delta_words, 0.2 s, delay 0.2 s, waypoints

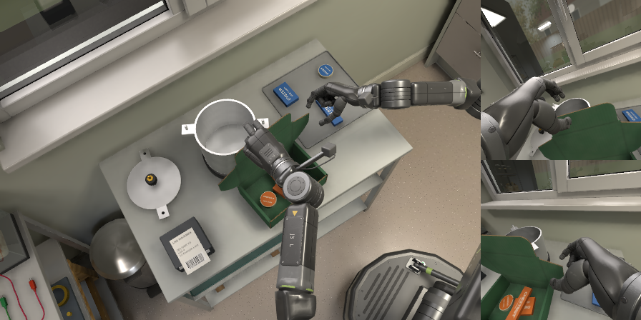R 105 1067 580, -62 73 -29, -52 -11 85, 30, tips 15 16 125, 15 77 125, 6 44 74, -10 40 66, -22 39 60. L -42 961 462, -16 80 57, 64 53 -56, 43, tips 15 -17 124, 24 -76 125, 7 -76 125, -10 -40 66, -21 -39 59. Base. Camera 1294, -9 92 38, 99 10 0

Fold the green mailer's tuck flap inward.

R left 9 down 16 away 23 tipnear 8 cw 11 tipleft 3 open 1t500500500i500500500m500500500r500500500l500500499 L left 2 down 20 away 25 tipnear 4 cw 6 tipleft 4t500500500i500500500m499501500r500500500l500500500 B500500500
